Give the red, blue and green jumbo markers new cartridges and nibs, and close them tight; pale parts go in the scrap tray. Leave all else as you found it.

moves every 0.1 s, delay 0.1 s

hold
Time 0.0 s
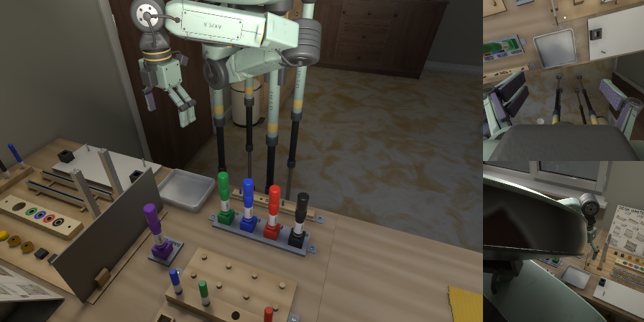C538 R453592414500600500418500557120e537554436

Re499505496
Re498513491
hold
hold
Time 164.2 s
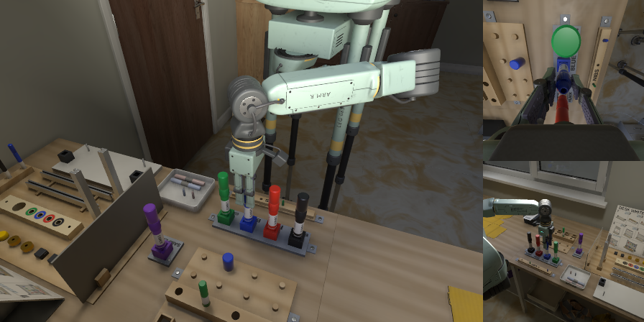C538 R503621372500600500529500596024e590558397

hold
hold
R500499500500525500500
R500499499500549500500
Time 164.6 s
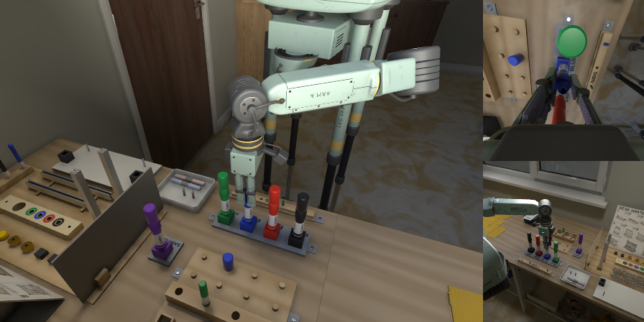C538 R503621372500600500540500592023e590559396

R500498499500559500500
R500498500500560500500
R500499500500560501500e499524491
R500499500500560501500
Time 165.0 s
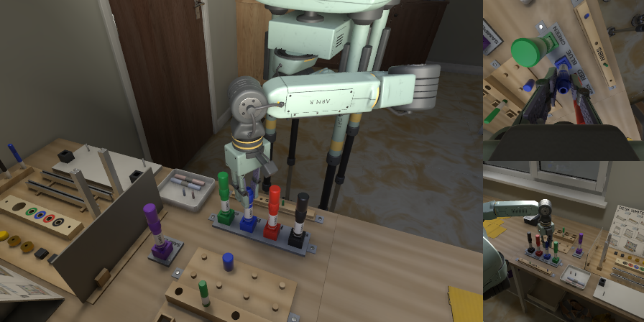C538 R503621371500600500596499527023e590569392

R500499500500559501500
R499499500500559500500e498506497
R499499500500560500500e499501499
R500499500500559501500e501503500
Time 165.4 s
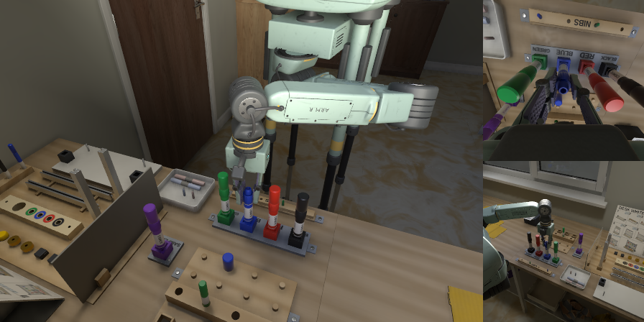C538 R503621371501600500582500443023e590573391

R500499500500559501500e501500501
R500499500500561501500
R500498501500560500500e500497501
R500498501500560500500e500499500
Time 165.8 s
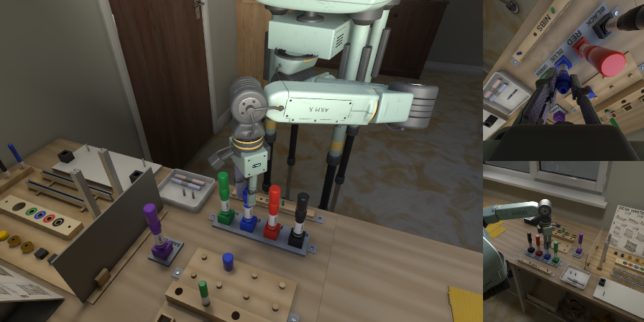C538 R503621371500600500508500400023e590574391

R500498501500559500500e501497501
R500498500500560500500e499498500
R500498500500559500500e499502499
R500498500500560500500e501498501
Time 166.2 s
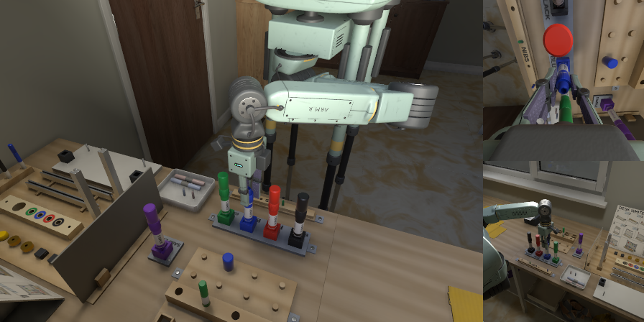C538 R503621371500600500429500430023e590574391

R500498500500560500500
R500498500500560500500e500496501
R500498500500560500500e499498500
R500498500500560500500e499501499
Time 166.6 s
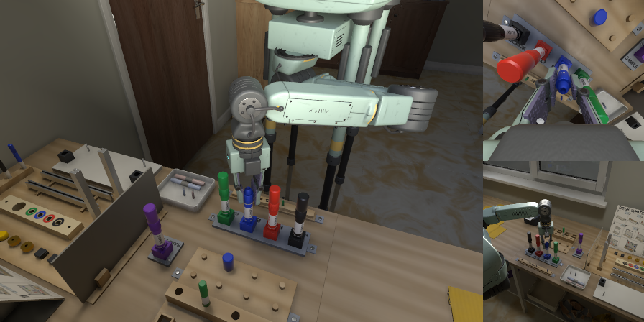C538 R503621371500600500400500510023e590574391

R500498500500561500500e499498500
R500498500500555500510
R500498500500538500509
R500499500500514500500
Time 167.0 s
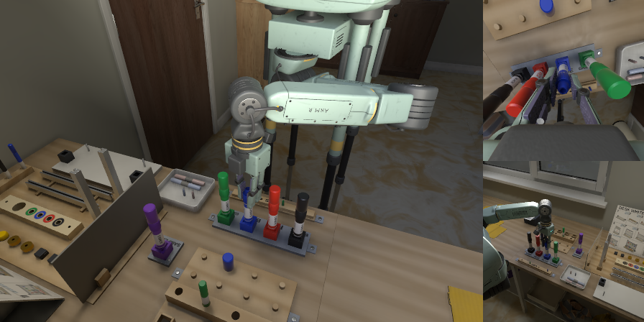C538 R503621371500600500432500573027e590576390

R501501500500480500500
R501501500500454500500e503482507
R500500500500443500500
R500500500500441500500
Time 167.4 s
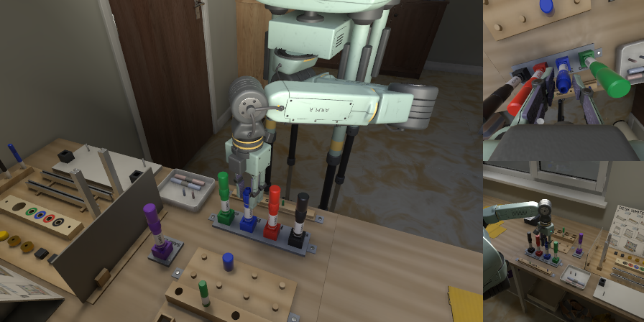C538 R503621371500600500406500534032e590570392

R500500500500440500500
R500500500500440500500
R500499500500439500500e499489504
R500500500500439500500e500495502
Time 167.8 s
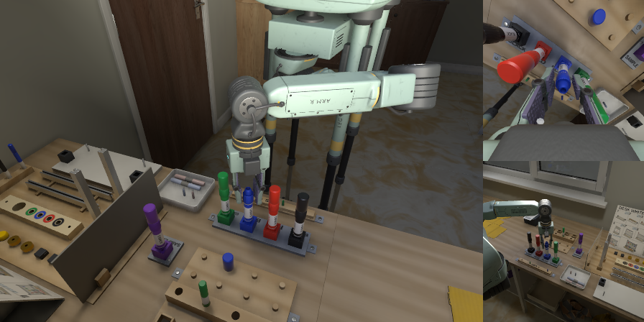C538 R503621371500600500414500448032e590563395

R500500500500440500500e500500500
R500500500500441500500e500498501
R500499500500440500500e500502499
R500500500500440500500e500499500
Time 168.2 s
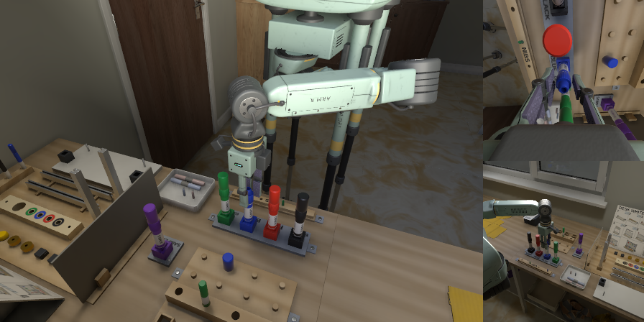C538 R503621371500600500487500401032e590562395

R500500500500441500500e501501500
R500500500500441500500e500498501
R500500500500441500500e500503499
R500500500500441500500e500498501
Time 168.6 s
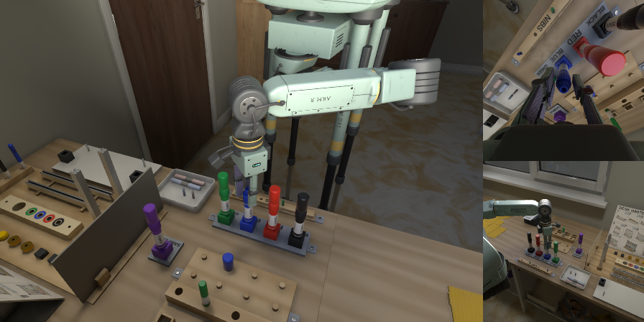C538 R503621371500600500559500420032e590563395

R500500500500441500500e500501500
R500500500500439500500e499497501
R500500500500441500500e500502499
R500500500500441500500e500499500
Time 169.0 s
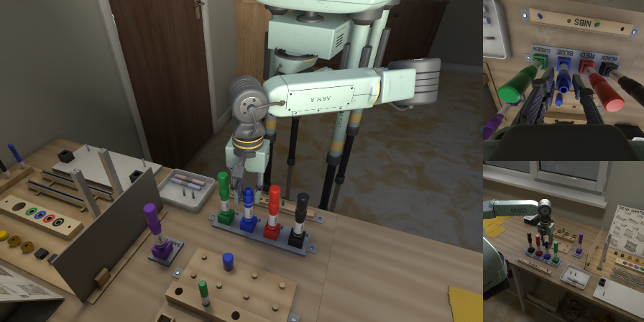C538 R503621371500600500600500495032e590562395

R500500500500440500500e500504498
R500500500500440500500e499498501
R500500500500440500500e499500500
R500499500500445500468e501498501
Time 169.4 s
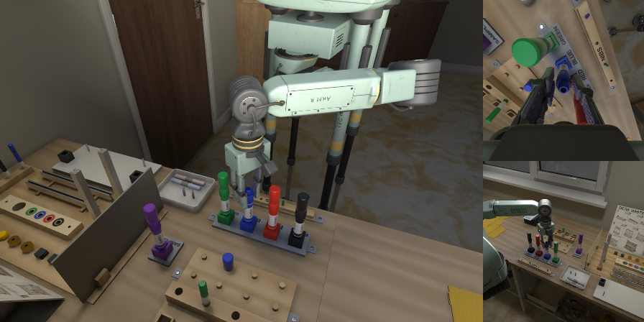C538 R503621371500600500559500581032e590562395

R500500500501463500500
R500500500501483500500
R500500500500495500500
hold
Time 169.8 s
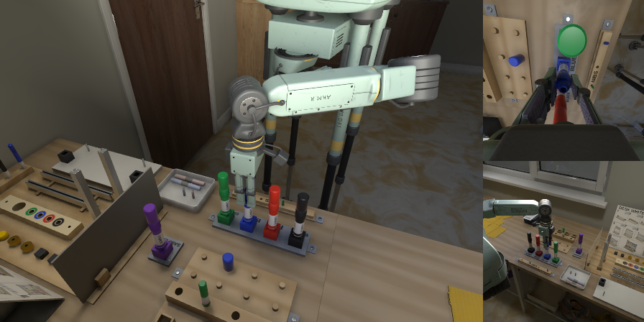C538 R503621371500600500527500596024e590561395

hold
hold
hold
R500500500500525500500
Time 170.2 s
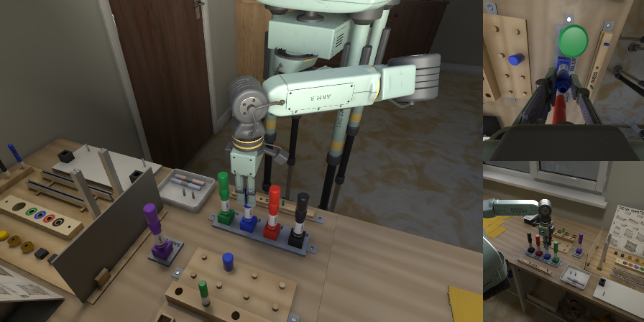C538 R503621371500600500527500596023e590561395

R500500500500549500500
R499500500500559500500e500525490
R500500500500560500500
R500500500500559500500
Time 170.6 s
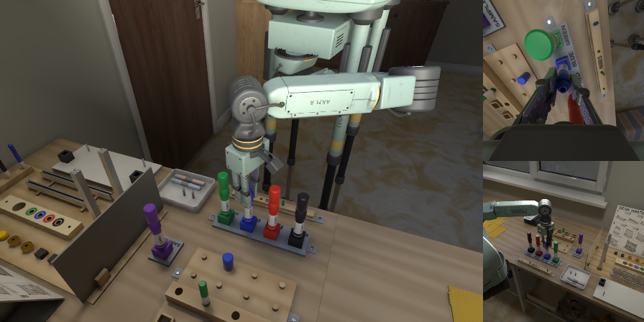C538 R503621371500600500588499548023e590570392

R500500500500559501500
R500500500500559501500e500505499
R500500501500561500500
R500500501500560500500e500503499
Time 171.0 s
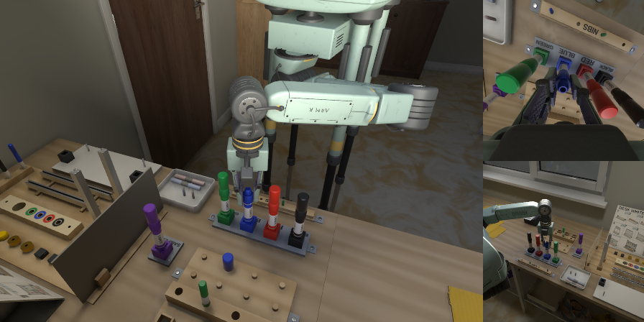C538 R503621371500600500593500463023e590574391

R500500500500560500500e501497501
R500500500500560500500
R500500500500560501500e500498501
R500500500500560500500
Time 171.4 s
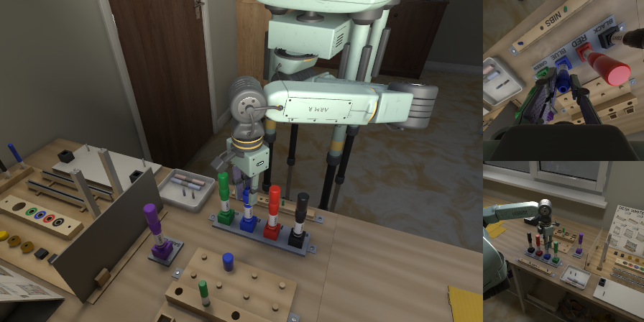C538 R503621371500600500540500409023e590574391

R500500500500560500500e501498501
R500500500500560500500e499499500
R500500500500560500500e501501500
R500500500500560500500e501498501
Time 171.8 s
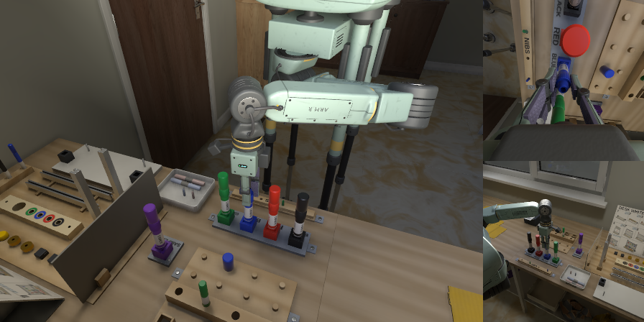C538 R503621372500600500455500411023e590574390

R500500500500559500500
R500500500500560500500e502500501
R500500500501560500500e500499500
R500500500500561500500e501498501
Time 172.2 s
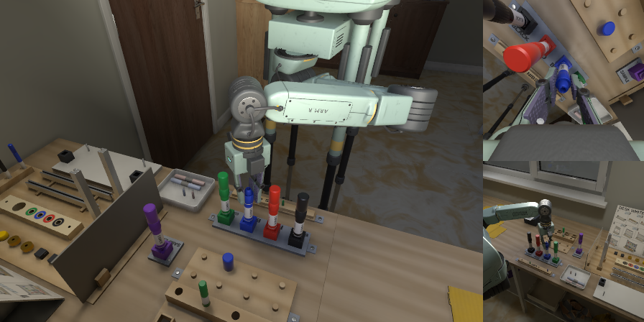C538 R503621372500600500402500478023e590574391

R500500500500559500500e501498501
R500500500500560500500
R500500500500556500510
R500500500500538500509
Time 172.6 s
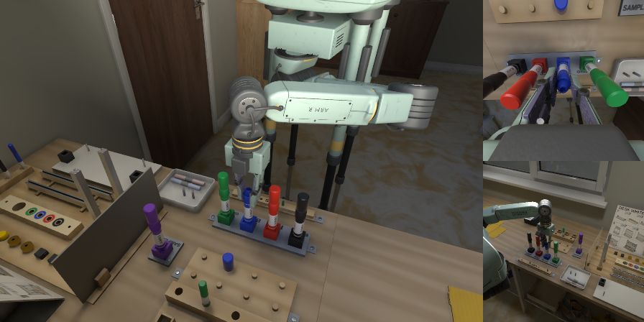C538 R503621372500600500427500569024e590577390

R500500500500512500500
R500500500500481500500
R500500500500454500500e502483505
R500500500500442500500
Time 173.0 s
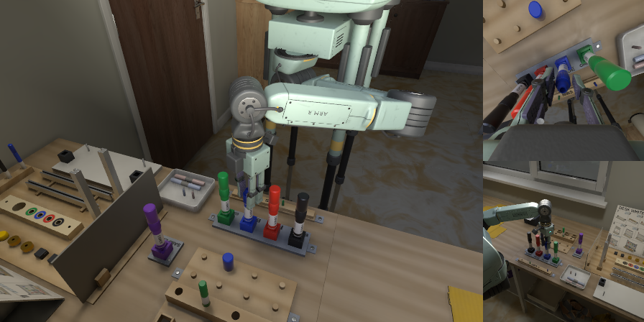C538 R503621372500600500415500553032e590575390

R500500500500440500500
R500500500500441500500
R500500499500441500500e501479508
R500500500500441501500
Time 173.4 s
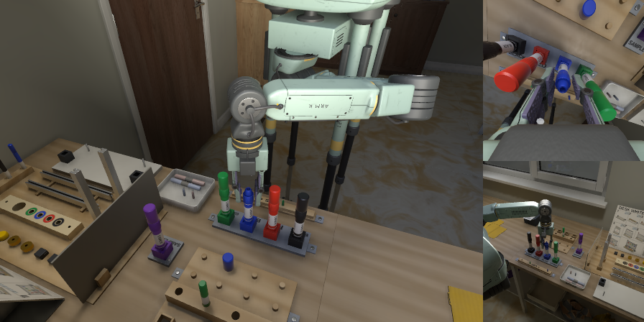C538 R503621371501600500405501468032e590566393

R500499500500440501500e500487506
R500499500500441500500e499494502
R500500500500441500500e500500500
R500500500500440500500e500499500
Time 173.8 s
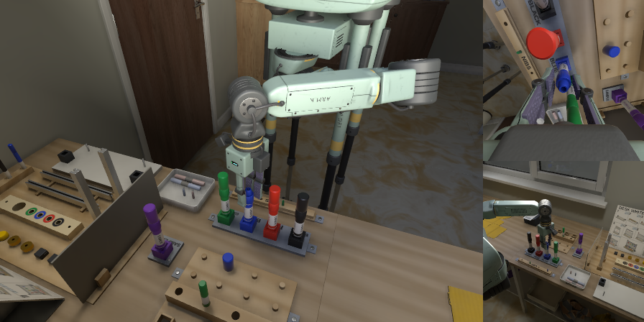C538 R503621371500600500465500406032e590562395

R500500500500441500500e500500500
R500500500500440500500e501499501
R500500500500440500500e500503499
R500500500500441500500e500500500
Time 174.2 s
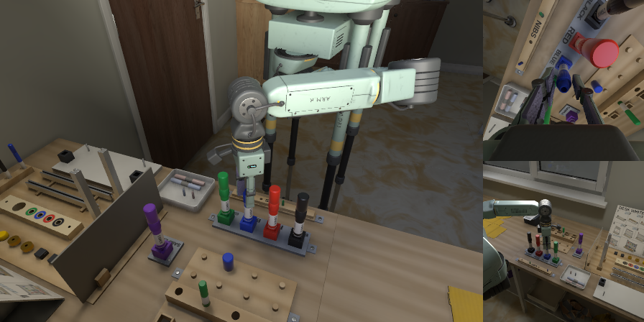C538 R503621372500600500549500413032e590563395

R500500500500439500500e500501500
R500500500500441500500e500500500
R500500500500440500500e500502499
R500500500500440500500e499498500
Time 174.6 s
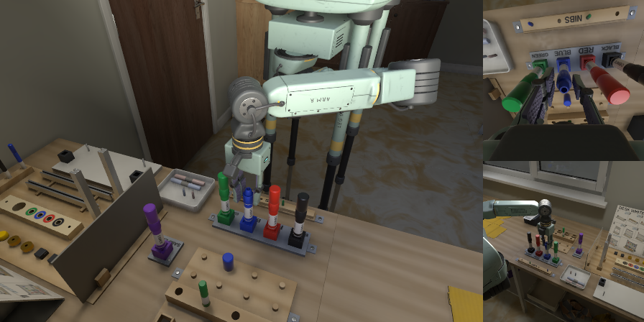C538 R503621371500600500596500472032e590563395

R500500500500439500500e500500500
R500500500500440500500e500498501
R500500500500441500500e500501500
R500500500500440500500e499499500
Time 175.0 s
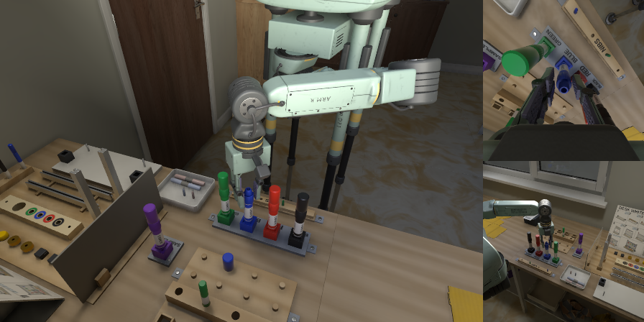C538 R503621371500600500582500557032e590562395

R500500500500444500468
R500500500500462500500
R500500500501484500500
R500500500501495500500
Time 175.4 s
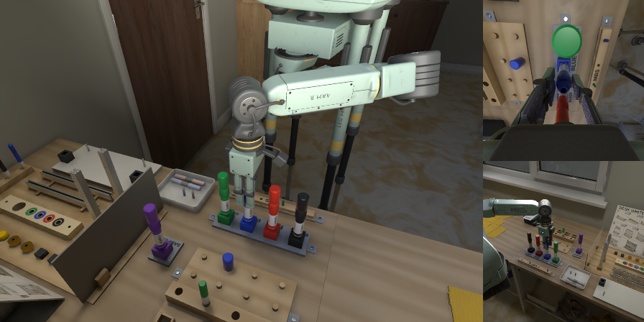C538 R503621372500600500529500596024e590559396

R500500500500499500500
hold
hold
hold
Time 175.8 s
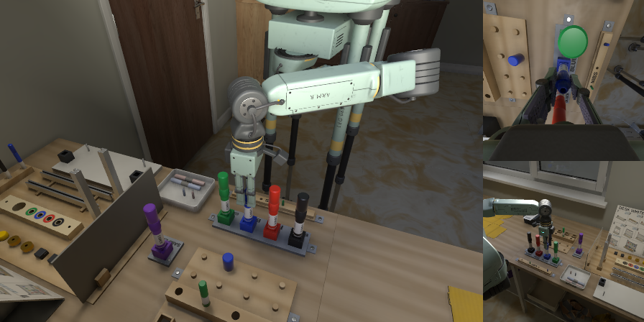C538 R503621372500600500527500596023e590559396

hold
R500500500500523500500
R500500500500546500500e502521492
R500500500500555500500
R500500500500557500500
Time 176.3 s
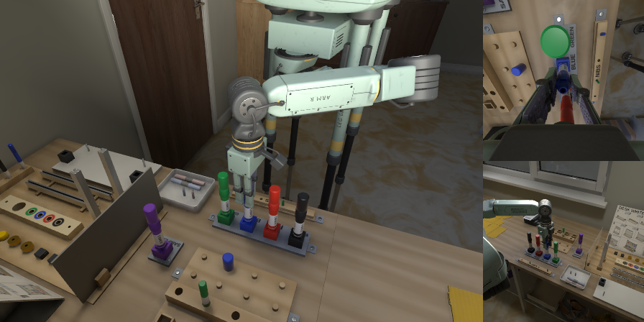C538 R503621372500600500565500576023e590565394

R500500500500556500500
R500500500500557500500
R500500500500557500500
R500500500500557500500e500509497
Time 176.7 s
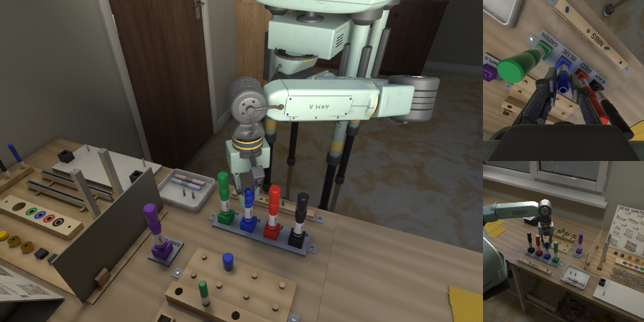C538 R503621372500600500600500493023e590573391

R499500500500557501500e500503499
R499500500500556501500
R499500500500556500500e500500500
R499500500500555500500e500499500
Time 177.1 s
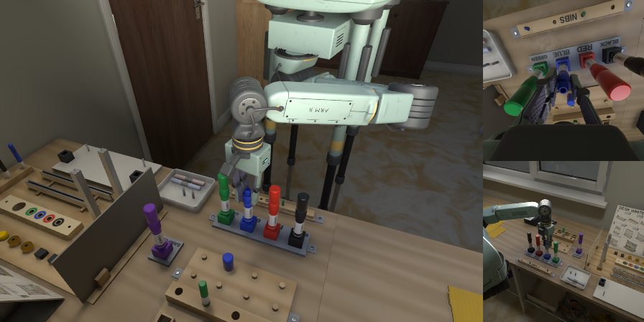C538 R503621371500600500570500428023e590574390

R500500500500549501500
R500500500500542501500e502501501
R500500500500537501500e501493503
R500500500500537501500
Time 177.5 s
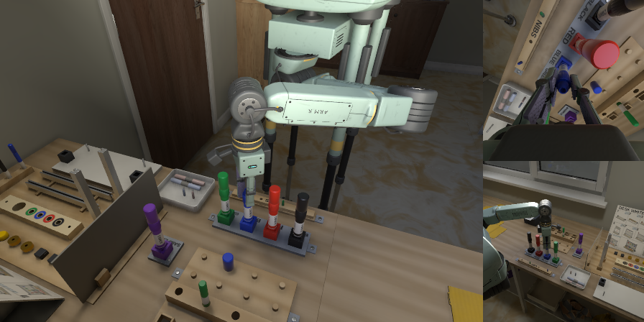C538 R503621371501600500508500400023e590574391

R500500500500537500500
R499500500500538500500e501501500
R499500500500538500500e501493502
R500500500500537500500
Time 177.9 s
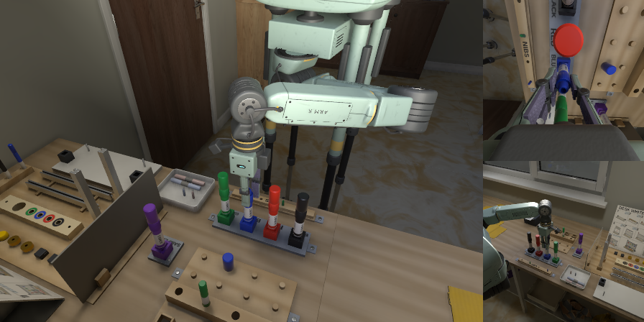C538 R503621371501600500448500414023e590574391

R500500500500537501500e500506499
R500500500500537501500e501494503
R500499500500536500500
R500499500500535500500
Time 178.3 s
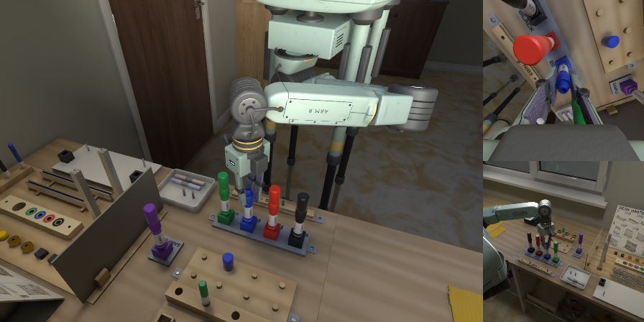C538 R503621371500600500412500453023e590573391

R500499500500527500500
R500500500500492500500
hold
hold
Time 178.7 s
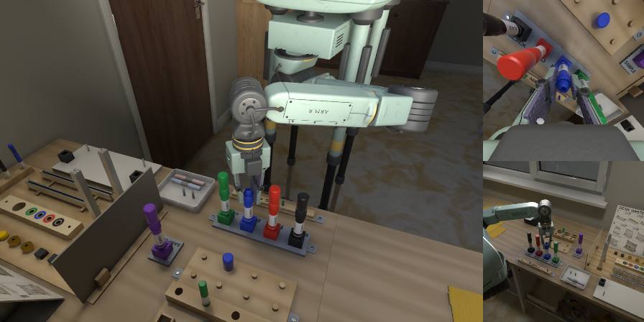C538 R503621371500600500409500458023e590574391

hold
hold
R500500500500516500500
R500500500500530500513
R500500500500526500500e499502499
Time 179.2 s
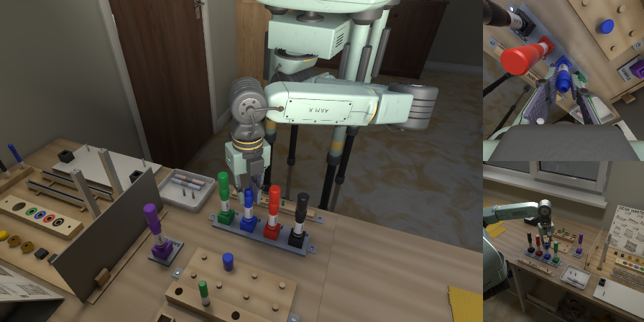C538 R503621371500600500404500472023e590576390

R500500499500514499500
Re500494501
R500500500500501500500
hold
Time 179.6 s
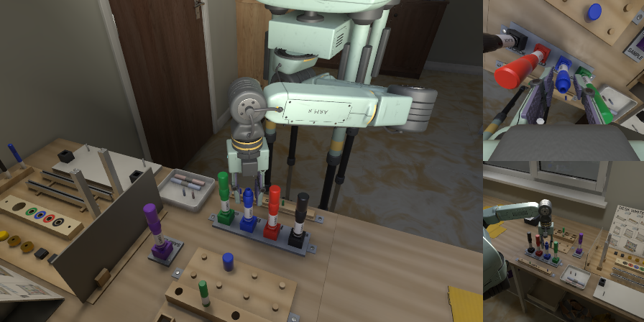C538 R503621371501600500400501490036e590574390

hold
hold
hold
R500491500
R500481500
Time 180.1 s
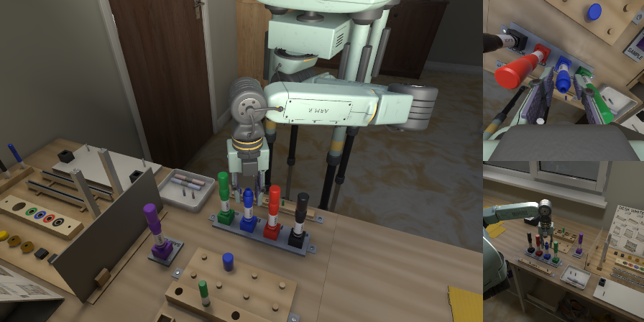C538 R503619371500600500400500490036e590574391

R500475501500501500500
R500475504500502500482
R501484513500505500500
R502497525500508500500e506488509
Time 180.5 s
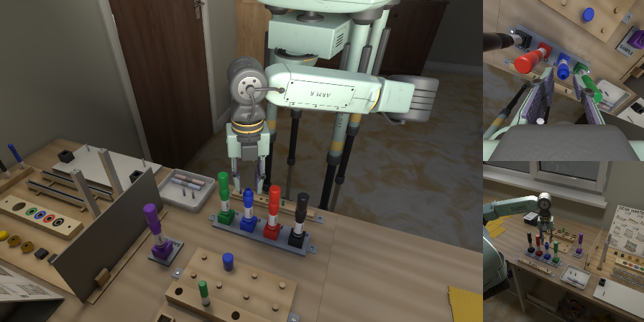C538 R503611375500600500400500496025e589570391

R501511535500512500500e509488511
R499520540500515500500e507498506
R495528539500515500500e502509498
R492533535501515500500e496515492
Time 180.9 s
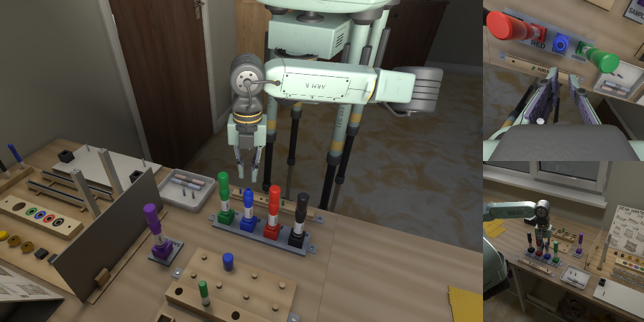C538 R502620392500600499401500517018e592568394

R489538528501516500500e491517488
R487539520501515500500e488518486
R489535512501512500500
R493526504500508500500
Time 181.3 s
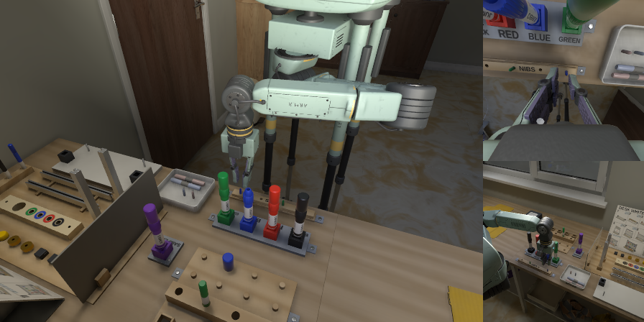C538 R498634399501600500406501534018e587575389

R497514501
hold
hold
hold
hold
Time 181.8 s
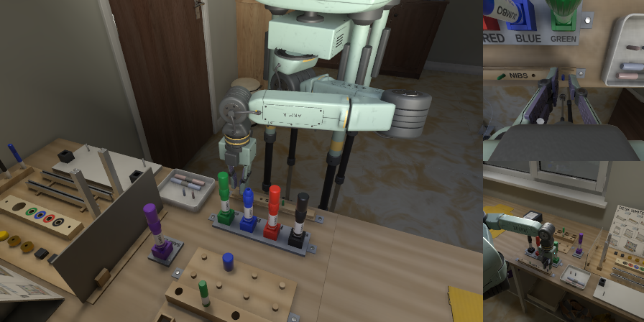C538 R497638399500600500407500537018e586577388

R500505499
R500510499500501500500
R500512500
R500510500500500501482
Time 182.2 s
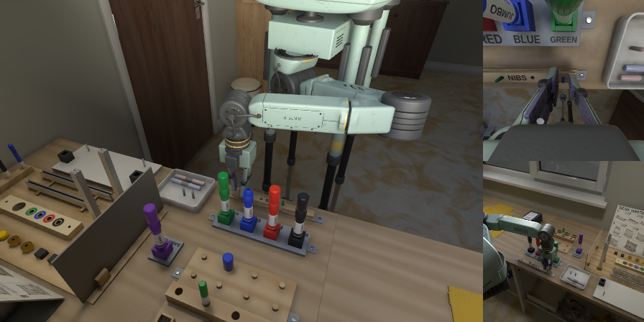C538 R497642399500600500408500538018e586579387

R500506500
R500503500500500500500
hold
hold
